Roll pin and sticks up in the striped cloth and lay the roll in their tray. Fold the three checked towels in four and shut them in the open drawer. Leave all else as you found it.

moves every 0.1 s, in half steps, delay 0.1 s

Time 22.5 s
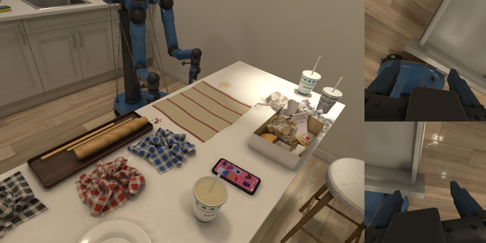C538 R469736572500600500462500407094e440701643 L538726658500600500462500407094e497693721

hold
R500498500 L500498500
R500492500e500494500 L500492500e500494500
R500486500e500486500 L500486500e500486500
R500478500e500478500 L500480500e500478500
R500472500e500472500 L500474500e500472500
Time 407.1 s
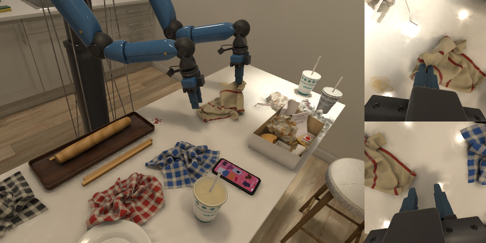C538 R525635448528596492465502406034e432589469 L577634497516597484440497420003e497592538

R500512530507520520500 L522550531506502506500
R502512530507518520500 L522552531506502504500
R502512528507518518500 L520552531506502504500
R501508524507514514500 L517540525504502504500
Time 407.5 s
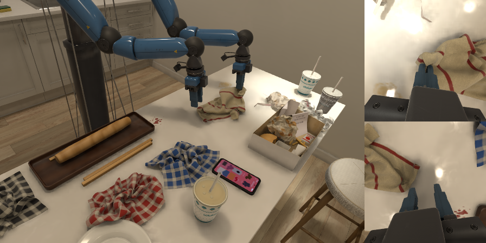C538 R526638455513599494451501413034e440582470 L582646504512599489439498421003e501589539

R501506518505510512500 L513526517
L505512510502502500500
R498500502 L500502504
hold
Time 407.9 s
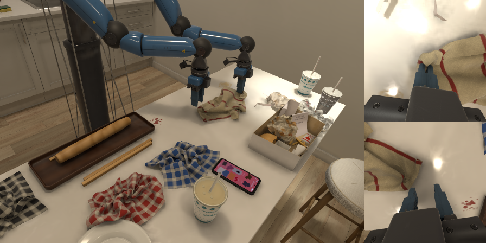C538 R526640458506600496445499416034e443579470 L585651507510599490438499422003e503588540

R498498500502500500500
hold
hold
R492498496 L496482496498500498500
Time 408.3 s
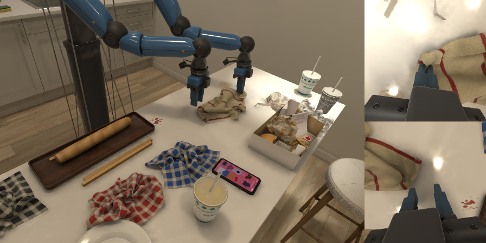C538 R526640458506600497445500416034e443579470 L584651507510599490438499422003e503588540

R479496491 L491462490496500496500
R465494486498502498500 L485438485494500494500
R457492480 L479422481494500492500
R453492479 L477418479494500492500
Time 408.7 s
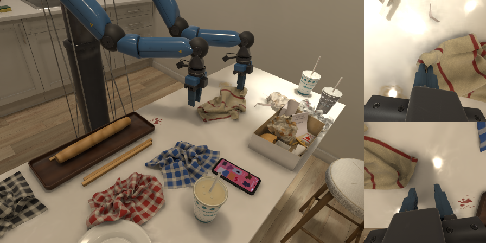C538 R521639456506600496445500417034e436585470 L583641505514598487438498421003e499591540

R455492478498502500500 L475420477492500492500
R457494478 L475422477492500492500
R459494478 L473424477492500492500
R457494480498502500500 L471426476489502491500
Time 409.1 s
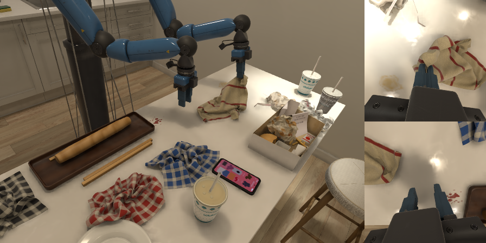C538 R511637451507600495444500417034e428591469 L577623500520596481438498421003e495593540

R457494478 L469426474489504487500
R457494478 L466424472489504485500
R457494478498502498500 L462424470487504485500
R455494478 L460424472487504485500
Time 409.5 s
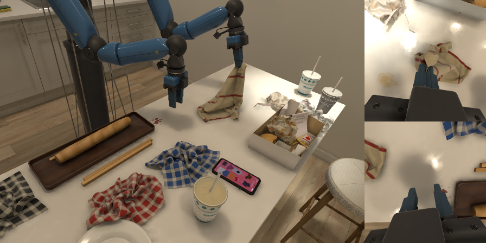C538 R501636446507600494443499418034e420595468 L570607494530591473436498423003e490595539

R457496478 L458426470487504485500
R459496478498494496500 L456428468487504483500
R461496478498486494500 L454432468487506483500
R461496478498484492500 L452436469487504485500
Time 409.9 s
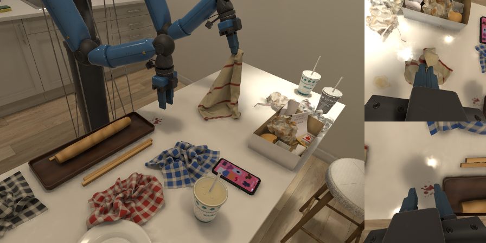C538 R492635441510599493446499416034e411599468 L560590487540584463434499425003e486597538

R459496478498484492500 L450440467487504485500
R459496478498484492500 L448446465487504485500
R461494478496484492500 L446452463489504487500
R461496478496484492500 L444458463491502490500
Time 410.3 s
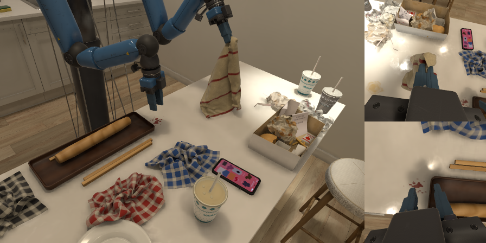C538 R483634436518598493456501410034e402602469 L549578480549575455432500427003e482598535

R461496478498484492500 L442460461494500494500
R461496478498484492500 L438462459494500494500
R461496478498484492500 L436464457494502492500
R461498478498484492500 L434466458494502492500
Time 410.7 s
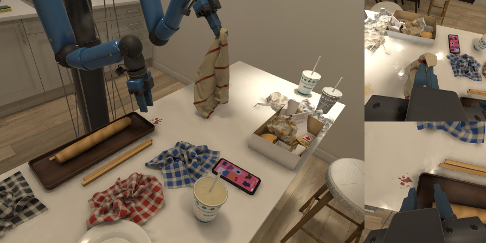C538 R474633431525597493468501405034e393604471 L536569471553569451432500427003e477597529

R461498478496484492500 L431468456494500494500
R461498478496484494500 L427472454494500494500
R463496478498484494500 L429478454494500494500
R471498482498488494500 L442484461496500494500
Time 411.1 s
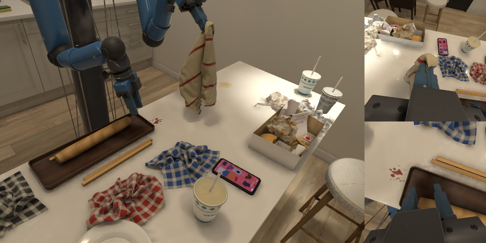C538 R466632426531595494480500402034e387605473 L520563461556564448432500427003e470597522

R477500487498492494500 L458490472496502496500
L479494487
R498498500500498500500
L502500502500500500500
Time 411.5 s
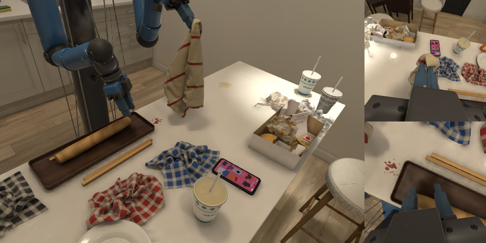C538 R462632424535594495486500401034e384605474 L513561456557561446432500427003e467596520

hold
hold
hold
hold
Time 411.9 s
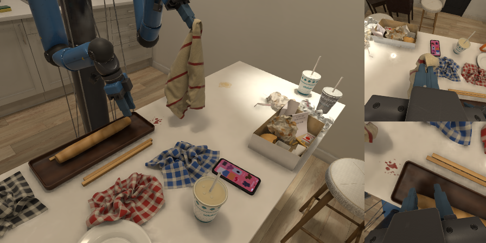C538 R462632424534594495486500401034e384605474 L513561456558562446432500427003e467596521

hold
R502500502 L504514506502500502500
R502500504 L513532513504500506500
R504500506 L521548521506500508500
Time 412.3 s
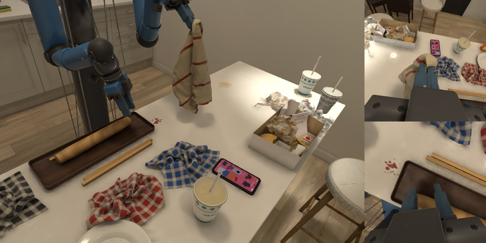C538 R462632424534594495486500401034e384605474 L513563457557563447432500427003e467598523

R506500508 L527560527511500509500
R509500510500502502500 L530566530511500511500
R509498512500504504500 L530564530511500511500
R509500512502506504500 L530562532511500511500
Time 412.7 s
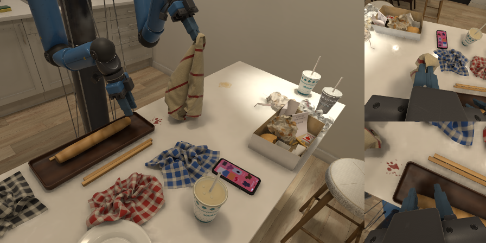C538 R464632426533594495485500401034e385605474 L520576463552571452432500427003e467601532

R511500511502508504500 L532560534513500511500
R513500511502508504500 L532558536513500513500
R513500513502508504500 L534558536513500513500
R513500513500506506500 L536556538513500513500
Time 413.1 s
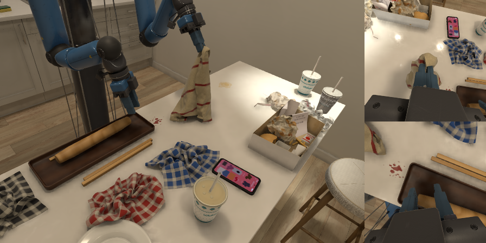C538 R466632428530595495479501402034e387605473 L527590470544579458432500427003e468602538

R513502515500506506500 L536554538511500511500
R515502517502508504500 L536554540511500511500
R517500517502508504500 L536554542513500513500
R517500517502506504500 L536552542513500513500
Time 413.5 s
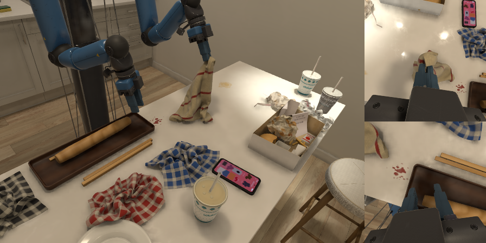C538 R469633432526596494474501403034e390605473 L535602479536587466432499427003e470603542

R517502517502506506500 L536552540513500511500
R519502519502508506500 L538552540513500511500
R521502519502508504500 L538552540513500511500
R521502521502508504500 L538550542511500511500
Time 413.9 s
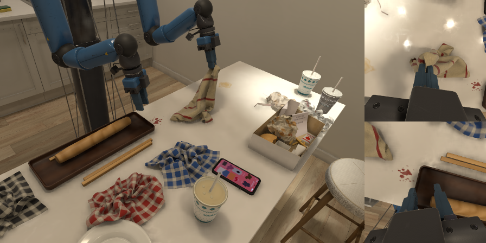C538 R473633436522597494468501405034e394604472 L543614488527593474432500427003e473602543

R521500523502508504500 L540550542511500509500
R521502523502506504500 L540550540511500509500
R523504523502506506500 L540552540511500509500
R525502523502508506500 L542550542509500510500
